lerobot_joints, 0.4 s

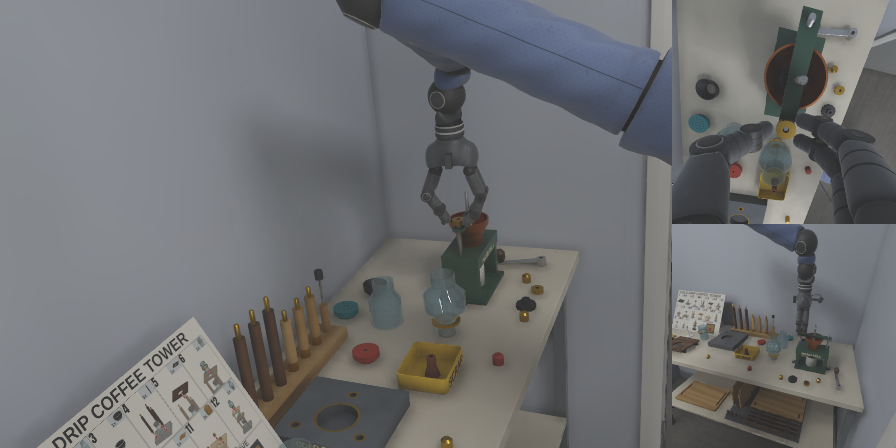R joints 118 20 102 104 62 20 -22, 423 -848 991, -1 0 -100, -97 23 1, 27, tips 0 -25 176, 15 24 178, -15 24 178. Torso joints 685. Base. Camera 506 687 1620, 11 -92 -37, -99 -6 -13
{"j1.pos": 117.7, "j2.pos": 19.7, "j3.pos": 102.4, "j4.pos": 104.0, "j5.pos": 61.6, "j6.pos": 20.1, "j7.pos": -22.4, "grip.pos": 18, "thumb_x.pos": 0.0, "thumb_y.pos": -25.4, "thumb_z.pos": 176.4, "index_x.pos": 15.2, "index_y.pos": 23.9, "index_z.pos": 178.1, "middle_x.pos": -15.2, "middle_y.pos": 23.8, "middle_z.pos": 177.9, "t1.pos": 685.2, "forward.pos": 0.0, "left.pos": 0.0, "turn_left.pos": 0.0}

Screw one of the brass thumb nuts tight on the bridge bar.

{"j1.pos": 112.9, "j2.pos": 19.0, "j3.pos": 98.9, "j4.pos": 103.5, "j5.pos": 68.4, "j6.pos": 17.1, "j7.pos": -67.0, "grip.pos": 9, "thumb_x.pos": 0.0, "thumb_y.pos": -17.6, "thumb_z.pos": 176.5, "index_x.pos": 15.2, "index_y.pos": 15.0, "index_z.pos": 178.3, "middle_x.pos": -15.2, "middle_y.pos": 21.9, "middle_z.pos": 178.0, "t1.pos": 683.7, "forward.pos": 0.0, "left.pos": 0.0, "turn_left.pos": 0.0}
